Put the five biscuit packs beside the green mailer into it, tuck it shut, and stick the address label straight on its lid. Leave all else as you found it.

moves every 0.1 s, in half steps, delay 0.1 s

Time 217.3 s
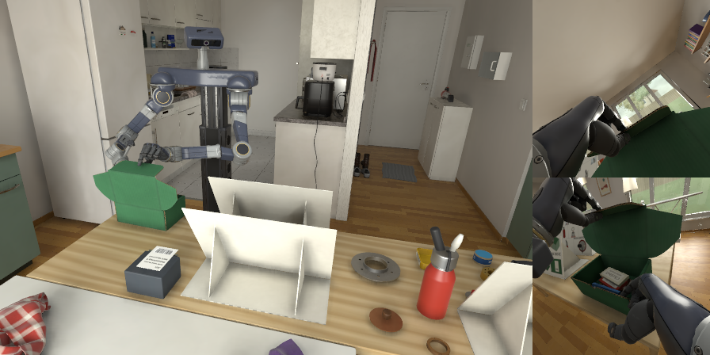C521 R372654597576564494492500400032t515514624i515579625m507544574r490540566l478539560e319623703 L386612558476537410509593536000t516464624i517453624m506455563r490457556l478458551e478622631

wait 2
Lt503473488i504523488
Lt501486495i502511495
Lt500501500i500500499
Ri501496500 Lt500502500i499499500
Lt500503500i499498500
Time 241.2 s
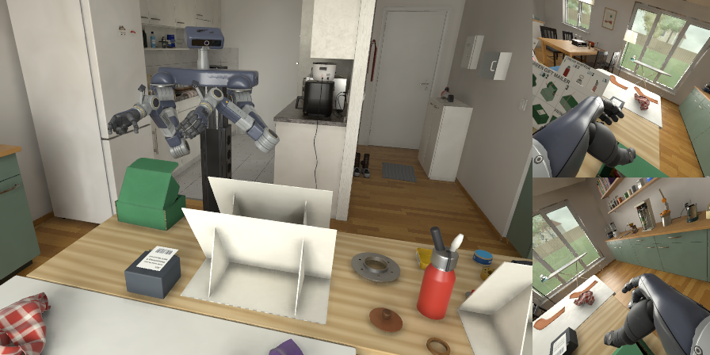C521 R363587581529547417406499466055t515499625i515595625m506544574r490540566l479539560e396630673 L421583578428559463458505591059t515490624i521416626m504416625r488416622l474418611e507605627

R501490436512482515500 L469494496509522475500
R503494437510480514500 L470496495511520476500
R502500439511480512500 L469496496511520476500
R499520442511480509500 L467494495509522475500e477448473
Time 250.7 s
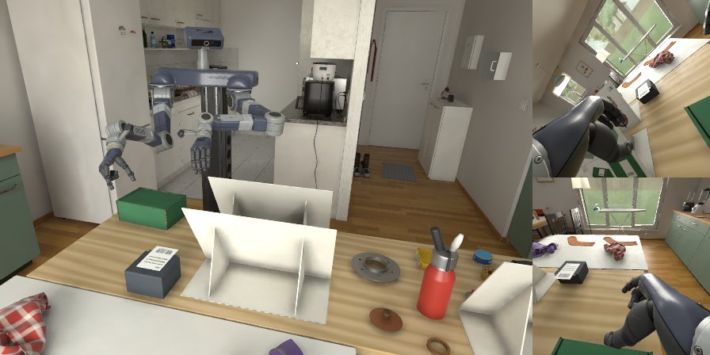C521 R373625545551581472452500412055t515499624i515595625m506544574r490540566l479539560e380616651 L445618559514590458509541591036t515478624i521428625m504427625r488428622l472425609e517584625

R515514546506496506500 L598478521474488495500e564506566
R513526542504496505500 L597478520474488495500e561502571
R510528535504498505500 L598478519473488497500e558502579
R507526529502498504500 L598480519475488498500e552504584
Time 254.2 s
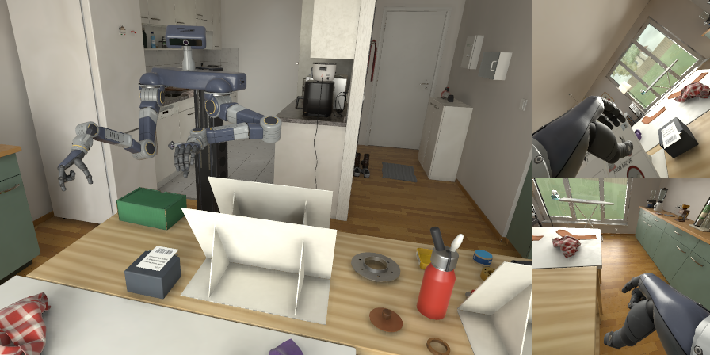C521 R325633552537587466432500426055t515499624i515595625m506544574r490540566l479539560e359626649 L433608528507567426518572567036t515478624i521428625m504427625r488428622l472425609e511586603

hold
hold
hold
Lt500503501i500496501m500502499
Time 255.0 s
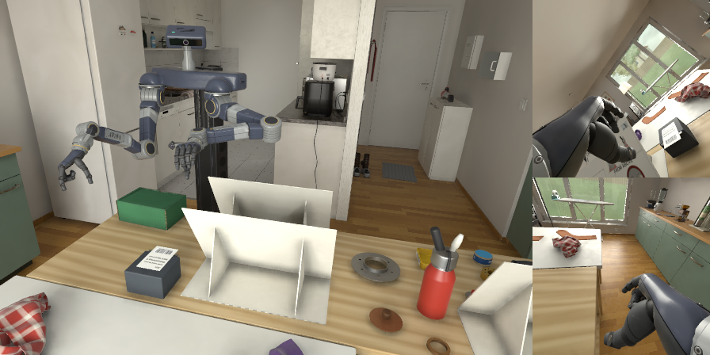C521 R325632552537587466432500426055t515499624i515595625m506544574r490540566l479539560e359626649 L433607528507567426518572567049t515494626i518410627m505451604r488448608l475441605e511586603

Lt500514497i498490498m501502480r501505469l502512462
Li499496499m500501492r500500490l500502481
Li500498499m500500496r500500498
Lm500500498r500500498l501500498
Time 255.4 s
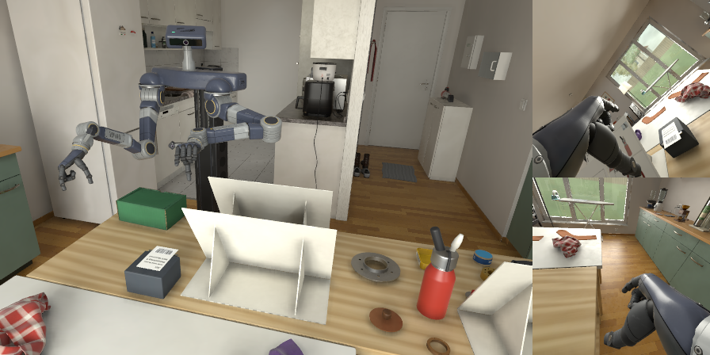C521 R325632552537587466432500426055t515499624i515595625m506544574r490540566l479539560e359626649 L433607528507567426518572567070t515512623i515396624m506457576r490460569l478462563e511586603

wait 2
Lr500500499l500500499
Ll500500499
hold
Ll500499499
hold
L498500499t500489501i499504500
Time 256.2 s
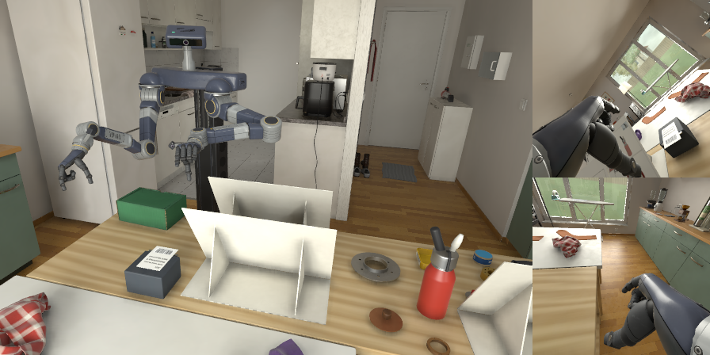C521 R325632552537587466432500426055t515499624i515595625m506544574r490540566l479539560e359626649 L433607528507567426518572567070t515512623i515399625m506457575r490460566l479461560e511586603

L495504478t500482502i499511500
L492510454t500484501i500509500
L487516432t500487500i500506498e475502469
L486520419t500489500i500508499e466504464
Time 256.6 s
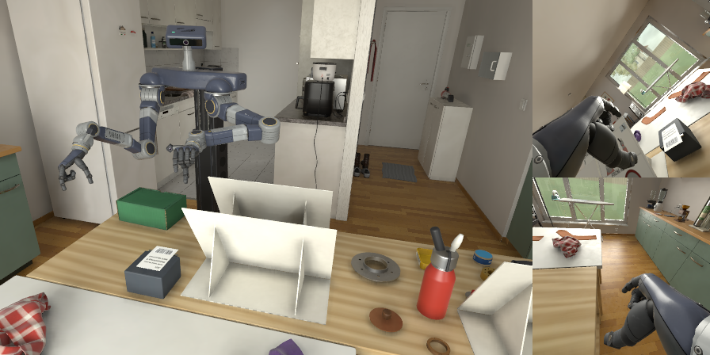C521 R325632553537587466432500426055t515499624i515595625m506544574r490540566l479539560e359626649 L432609521508567426518572567047t515495624i515410626m506457575r490460566l479461560e509587601

L485522414t500489500i500511500e463504461
L485526414t500489500i500513500e458512463
L487536425t500501500i500502500e459518468
L491546444t501496499i501506499m500500498r500499498l500500499e462526478
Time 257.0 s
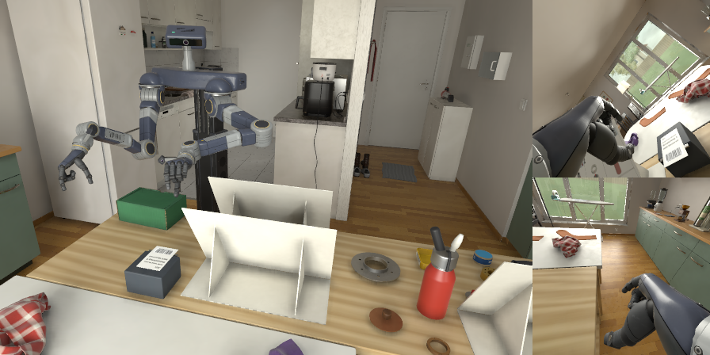C521 R325633552537587466432500426055t515499624i515595625m506544574r490540566l479539560e359626649 L429616501508568427518572568027t515482624i515423625m506457575r490460566l479461560e501588593

L497546472497498501500t500499500i500504500m500500499r500499500l501500500e475530491
L501536496t500497500m500500501e487524498
L500518507500500500500t500501500i500500501m500500501e494512501
Lt501494499i501506499m500500499r500500499l500500499
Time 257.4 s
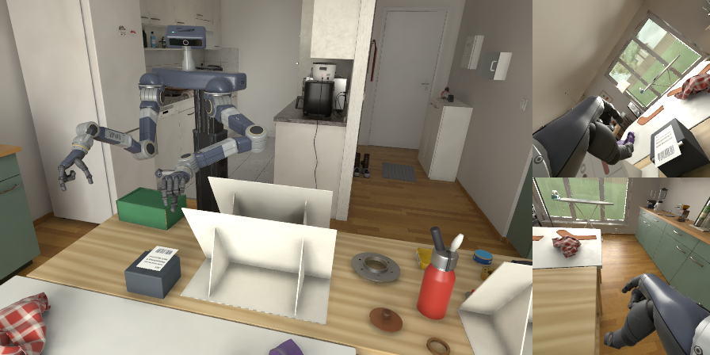C521 R325633552537587466432500426055t515499624i515595625m506544574r490540566l479539560e359626649 L429625495508567426517572567025t515481624i515426625m506457574r490460566l479461560e496593591

Lt500497500i500502500m500499500r500501500l500501500
L499498502t500496500i500505499m500500499r500500499l500500499
L499504502i499502501m500500501r500500501l500500501
L498526499t500497500i500504500
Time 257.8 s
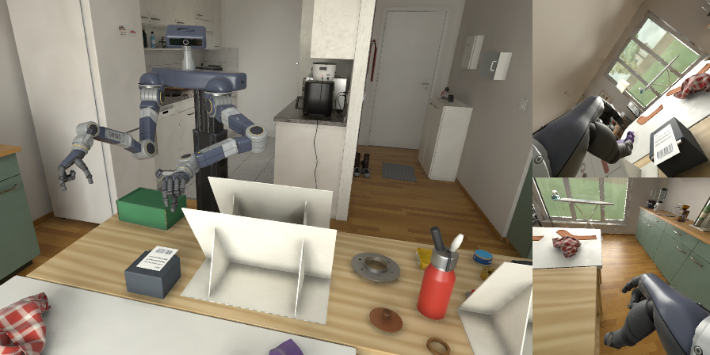C521 R325633552537587466432500426055t515499624i515595625m506544574r490540566l479539560e359626649 L429625495508567426517572567019t515477624i515430625m506456573r490460566l479461559e496593591

L498550496t500497500i500503500
L496564495t500497501e478534500
L496570495t500499500i500502500r500500499l500500499e477532499
L496574495t500494499i501508499m500500498r500500498l500500498e473536501
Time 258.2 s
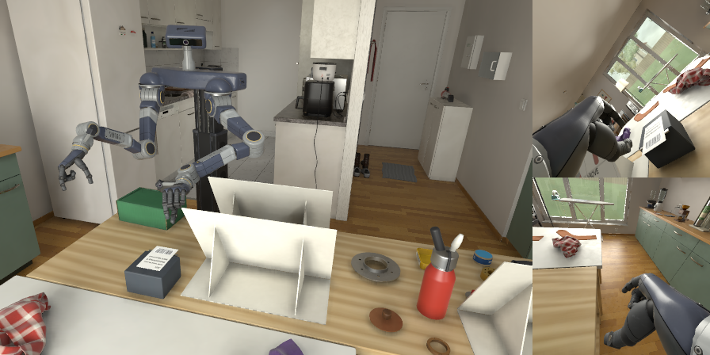C521 R325633552537587466432500426055t515499624i515595625m506544574r490540566l479539560e359626649 L428637494508567426517572568015t515474624i515433625m506457574r490460567l479461560e493599591

L497572493t500497499i500503499m499500500r500500499l500500499e470536502
L496558488t500492498i500507498m500500498r500500498l501500499e469526496
L497540479t499502501i499496501m500500501r500500501l500500501e469516489
L497522472l500500501e469506485
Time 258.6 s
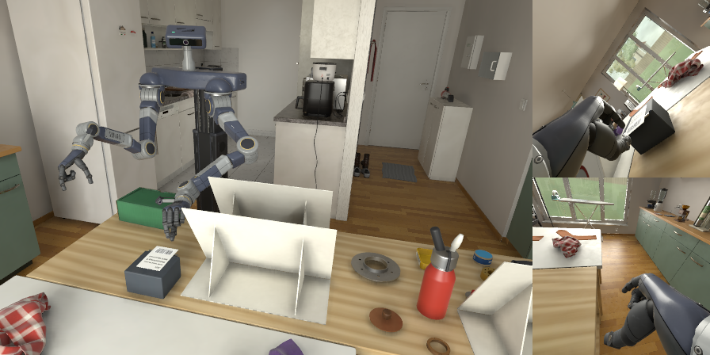C521 R325632552537587466432500426055t515499624i515595625m506544574r490540566l479539560e359626649 L428652491508567426517572567005t516468623i516439624m506457573r490460565l479461559e487606591

L496508469l500500501e470498483
L496502469
L496500473
L497498486
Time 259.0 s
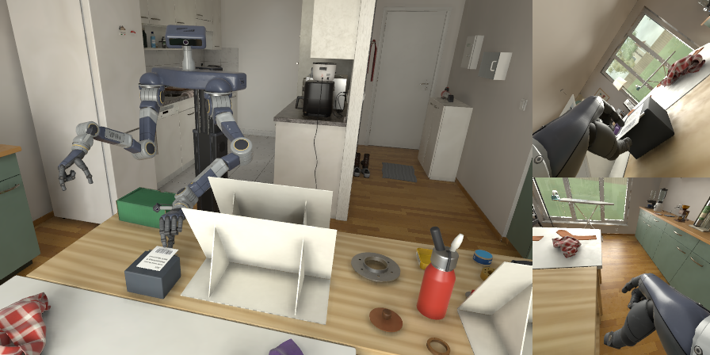C521 R325632552537587466432500426055t515499624i515595625m506544574r490540566l479539560e359626649 L427655483508567426517572568012t515473625i515434626m506457574r490460566l478461560e481606588

hold
hold
hold
L501498503t500494500i500505500
hold
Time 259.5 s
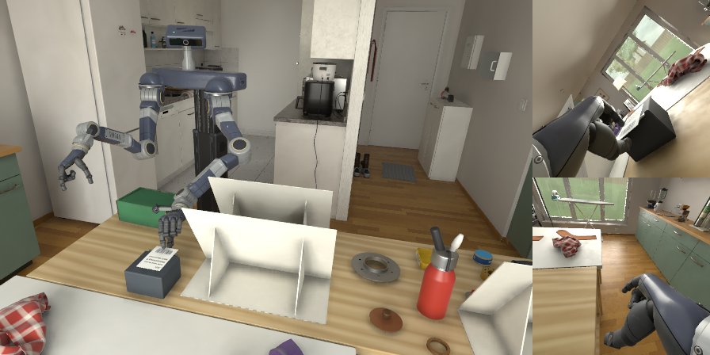C521 R325632552537587466432500426055t515499624i515595625m506544574r490540566l479539560e359626649 L427654482508567426517572567012t515473625i515434626m506457574r490460566l478461560e480606587

Lt500494500i500506500
Lt501495500i501506500
Lt501495500i501506500
Lt500495500i501506500
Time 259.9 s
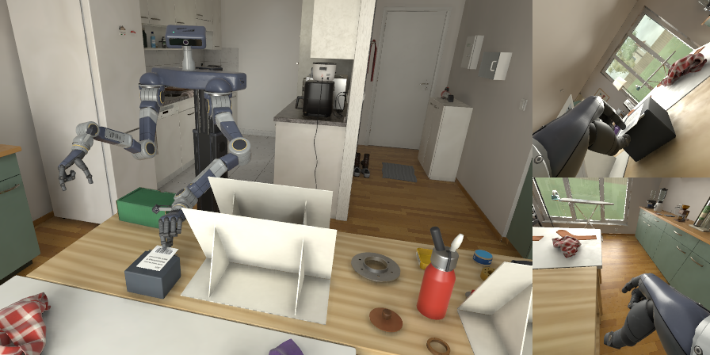C521 R325633552537587466432500426055t515499624i515595625m506544574r490540566l479539560e359626649 L427655482508567426517572567001t515465625i516442626m506457574r490460566l478461560e480606587

Lt500495500i501506500
Lt500498499i500503499
Lt501494497i501507497m500500499r500500499l500500499
Lm500500497r500500497l501500497
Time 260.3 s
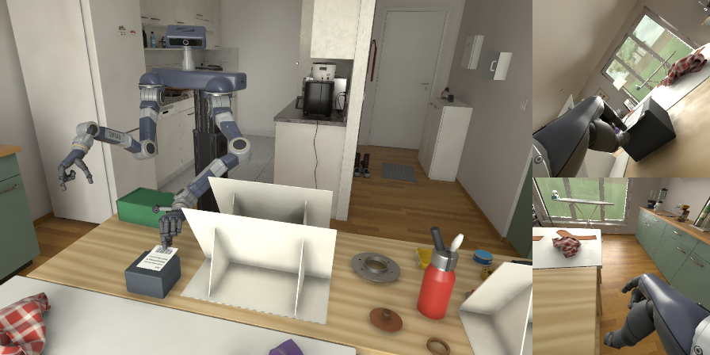C521 R325632552537587466432500426055t515499624i515595625m506544574r490540566l479539560e359626649 L427654482508567426517572567000t515463625i516445626m506457574r490460566l478461560e480606587

Lt500493498i501508497
Lt500494499i501507498m500500497r500500497l501500497
Lm500500497r500500497
Lm500500497l500499498
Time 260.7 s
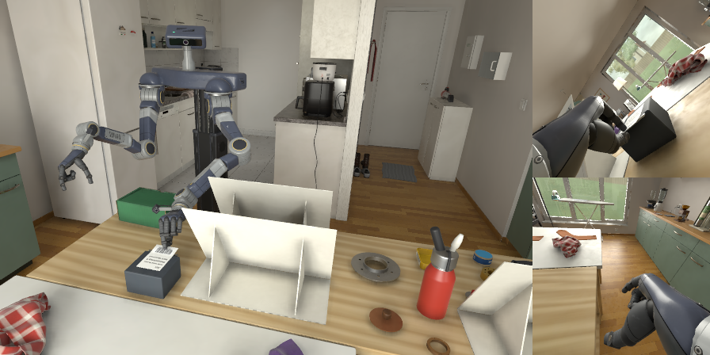C521 R325632552537587466432500426055t515499624i515595625m506544574r490540566l479539560e359626649 L427654482508567426517572567000t515461624i516445626m506456570r490460562l479461556e480606587

hold
L499496504m500499498r500499498l500499498
L502482511
L502466518
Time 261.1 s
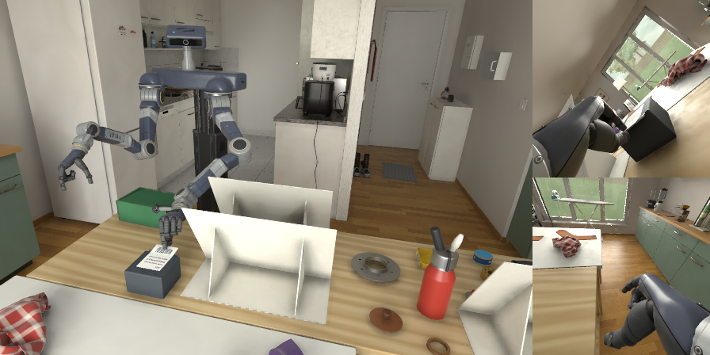C521 R325633552537587466432500426055t515499624i515595625m506544574r490540566l479539560e359626649 L427654482508567426517572567000t515460624i516445626m506456567r490460560l479460554e480606587

L503454521
L505444518e524476499
L503432514e527466496
L497422515500502500500e527462496
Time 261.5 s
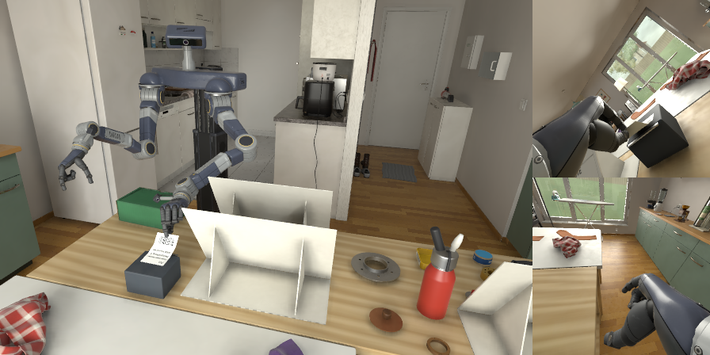C521 R325632553537587466432500426055t515499624i515595625m506544574r490540566l479539560e359626649 L428644486508567426517572567000t515459624i517448625m506455567r490459559l479459553e486603588

L485422523499502502500e521466497
L469430537496504502500e510476495
L447450552495506504500e499492494
L431468562495506504500e486506493
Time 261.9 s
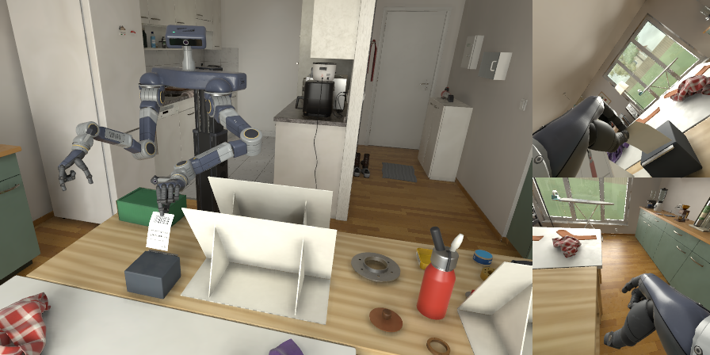C521 R325633552537587466432500426055t515499624i515595625m506544574r490540566l479539560e359626649 L423628492505566425518573566000t515459624i517448625m506455567r490459559l479459553e491596588

L424480565495506504500e475514491
L424482565494508506500e471518490
L423482567494508506500e466518490
L423484567494508506500e460518488
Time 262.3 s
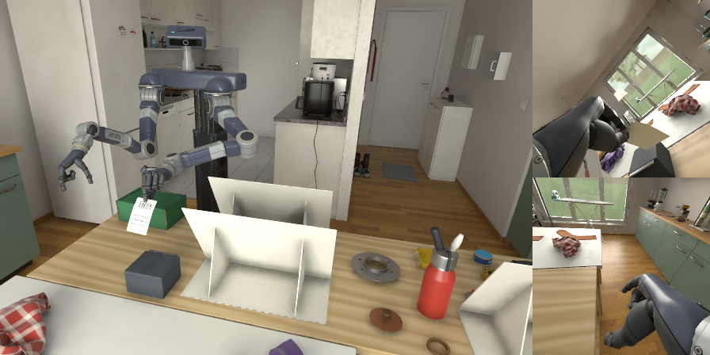C521 R325633552537587466432500426055t515499624i515595625m506544574r490540566l479539560e359626649 L406623505498563422518576562000t515459624i517448625m506455567r490459559l479459553e487598587

L424484565494508506500e456518488
L423488567495506504500e451520487
L423492567495506504500e444520487
L423496567494508506500e442522491
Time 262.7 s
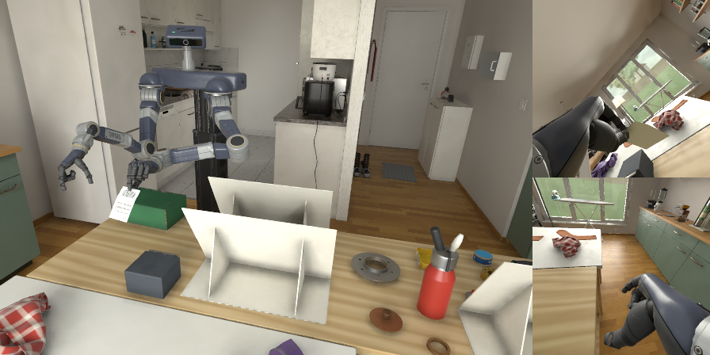C521 R325633552537587466432500426055t515499624i515595625m506544574r490540566l479539560e359626649 L389621519492560420519580558000t515459624i517448625m506455567r490459559l479459553e478602584

L423498567494508506500e438520493
L423500567494508506500e433520497
L423502567494508506500e431520500
L423504567494508506500e428518501
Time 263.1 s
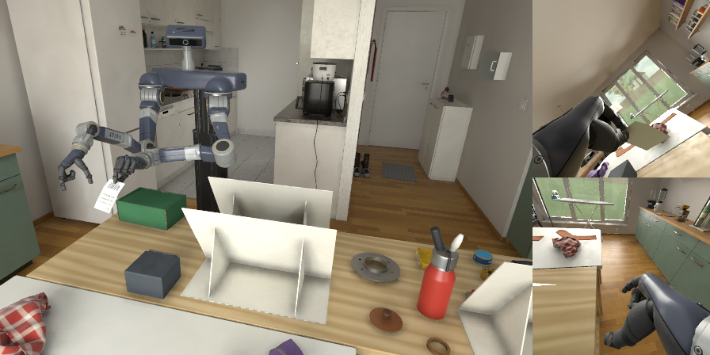C521 R325632552537587466432500426055t515499624i515595625m506544574r490540566l479539560e359626649 L371620533485556418518583553000t515459624i517448625m506455567r490459559l479459553e464607582

L426502566492508505500e427514505
L432500561495508504500e431512507
L448500547498506503500e445508507
L465500532496504502500e462504506
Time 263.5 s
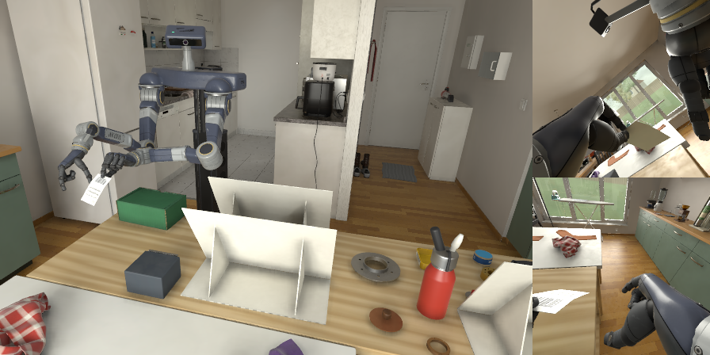C521 R325633553537587466432500426055t515499624i515595625m506544574r490540566l479539560e359626649 L355621547478552417519585549000t515459624i517448625m506455567r490459559l479459553e449610583

L483500515
L497500505
hold
hold
hold
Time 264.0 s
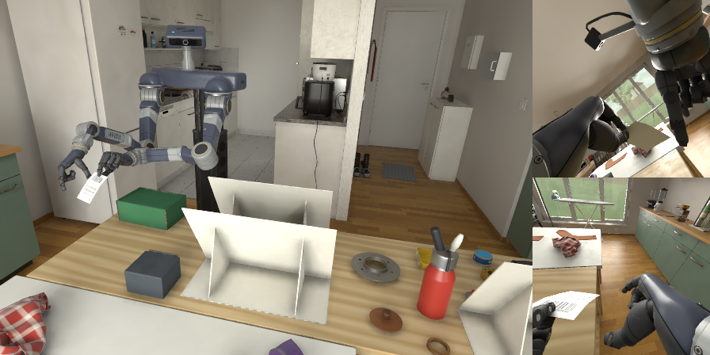C521 R325633552537587466432500426055t515499624i515595625m506544574r490540566l479539560e359626649 L351621549477550417519586547000t515459624i517448625m506455567r490459559l479459553e444611584

R499494502
R498486499497500501500e488498497
R498478496494500501500e477498499
R497472493e468498501
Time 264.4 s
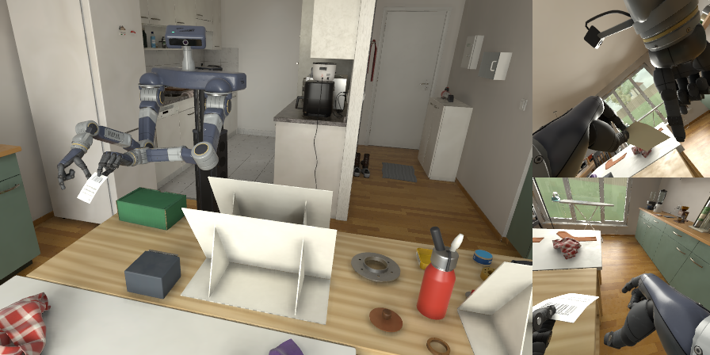C521 R325631552536586465432499426055t515499624i515595625m506544574r490540566l479539560e358626649 L351621549477550417519586547000t515459624i517448625m506455567r490459559l479459553e444611584

R497466493494500501500e458496501
R499466494494500501500e453496505
R499470497496500499500e450496508
R502478501e446496510
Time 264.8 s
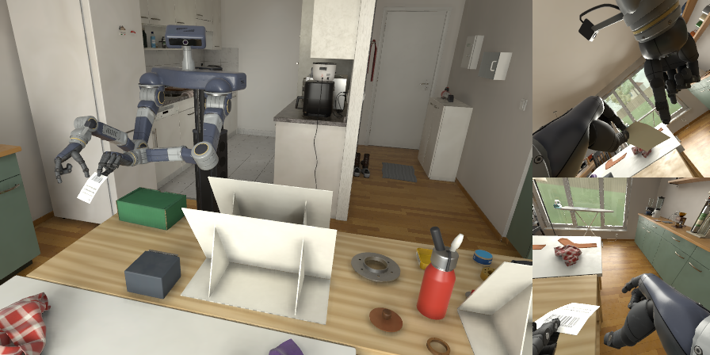C521 R324624550536585462432496427055t515499624i515595625m506544574r490540566l479539560e349626649 L351621549477550417519586547000t515459624i517448625m506455567r490459559l479459553e444611584

R502488504501500498500e446494513
R503496507503500499500e450492515
R503504509504500501500e454494515
R502510511506500499500e460496514
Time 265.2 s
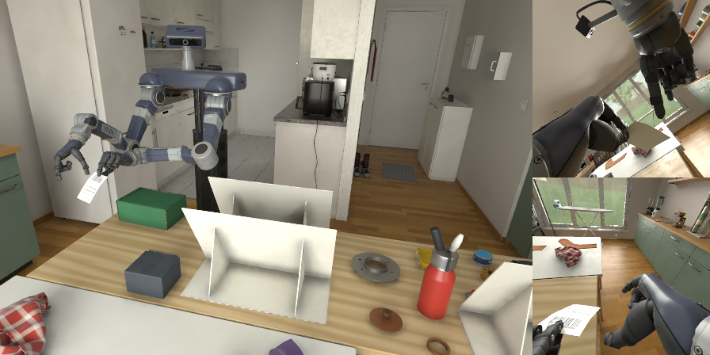C521 R325622551536586463432497427055t515499624i515595625m506544574r490540566l479539560e338625652 L351621549477550417519586547000t515459624i517448625m506455567r490459559l479459553e444611584

R502512511504500498500e468496512
R502510508504500498500e479496510 L502498501
R503506507e488496504
hold
